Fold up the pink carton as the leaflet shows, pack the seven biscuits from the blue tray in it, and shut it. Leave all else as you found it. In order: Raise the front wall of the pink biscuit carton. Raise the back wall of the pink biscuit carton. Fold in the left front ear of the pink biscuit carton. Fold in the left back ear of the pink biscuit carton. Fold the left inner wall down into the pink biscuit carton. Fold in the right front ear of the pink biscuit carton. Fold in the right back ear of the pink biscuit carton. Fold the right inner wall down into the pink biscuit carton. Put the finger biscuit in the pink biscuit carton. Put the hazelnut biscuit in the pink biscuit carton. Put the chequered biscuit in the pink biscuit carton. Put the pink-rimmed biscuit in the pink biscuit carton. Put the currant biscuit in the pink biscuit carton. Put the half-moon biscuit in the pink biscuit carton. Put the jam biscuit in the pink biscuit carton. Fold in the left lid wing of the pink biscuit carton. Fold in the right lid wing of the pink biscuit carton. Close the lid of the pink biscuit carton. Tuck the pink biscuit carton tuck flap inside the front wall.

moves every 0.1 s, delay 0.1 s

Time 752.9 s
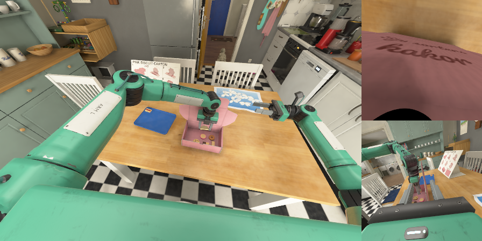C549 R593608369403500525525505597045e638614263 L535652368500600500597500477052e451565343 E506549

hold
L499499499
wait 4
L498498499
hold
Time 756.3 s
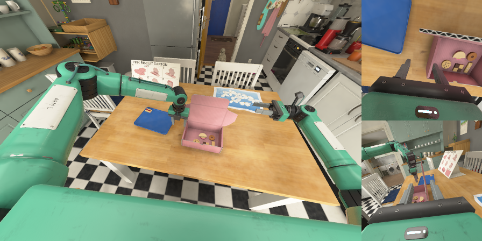C549 R593608369403500525525505597045e639614263 L489648373500600500597500477063e409557341 E506549

L450503518501502500500e468502490
L454506525502502501500e477503492
L458508530502503501500
L463508535502504500500
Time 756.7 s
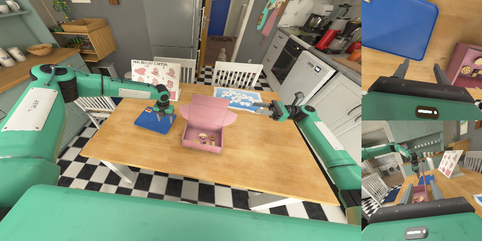C549 R593608369403500525525505597045e639614263 L469650384500600502596501474067e397557337 E506549

L465510538503504500500
L466510540504504501500
L467510540504504501500e503511501
L468510540503504501500e508513503
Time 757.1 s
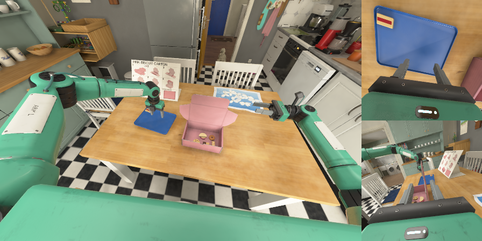C549 R593607369403500525525505597045e639614263 L454654402500600507595503468067e395562336 E506549

L468511540503505500500e509517503
L468510540504505500500e512517504
L468510539504504501500
L472508535504504501500
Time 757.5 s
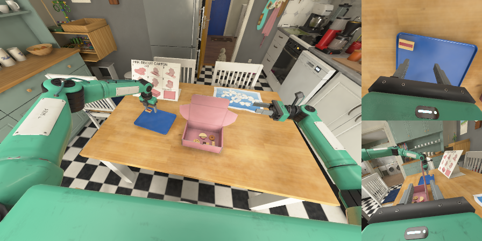C549 R593608369403500525525505597045e639614263 L440660420500599511592505461067e400570338 E506549

L477508529503503500500
L486504519502502500500
L493501508
L498499502
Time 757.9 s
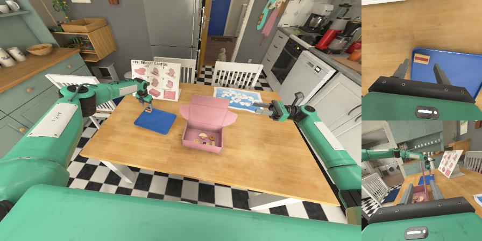C549 R593608369403500525525505597045e639614262 L433663429500599513591506458067e405575339 E506549

hold
L500499499
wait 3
L500499498
hold
hold
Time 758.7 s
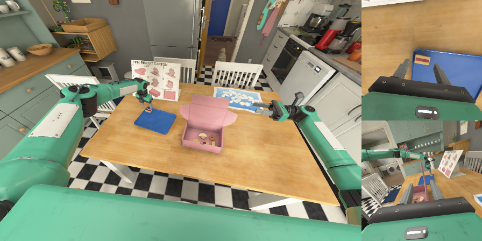C549 R593608369403500525525505597045e639614262 L433663429500599513591506458067e405575339 E506549

L500506501501497500460
L500512503501495499460
L499509501500497499460
L499502499500499500460
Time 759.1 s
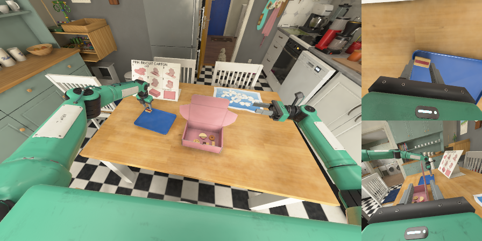C549 R593608369403500525525505597045e639614262 L433667431500599514593505463026e408578339 E506549

L500504498500500500474
L500509498
L500512499
L500511498
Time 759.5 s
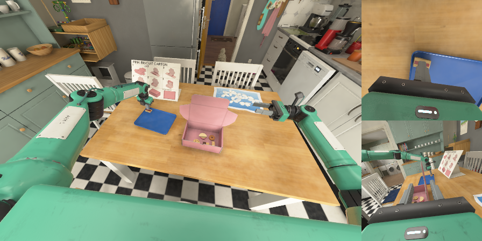C549 R593608369403500525525505597045e639614263 L433670431500599514593505463000e410581339 E506549

L502506493
L504502488e495496500
L505502486
L506502485
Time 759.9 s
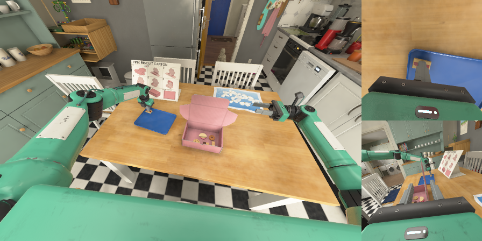C549 R593608369403500525525505597045e639614263 L435672428500599514593506463000e407579339 E506549

L507502486
L505501486499500499540
L503491490498500499540
L500481496496500500540
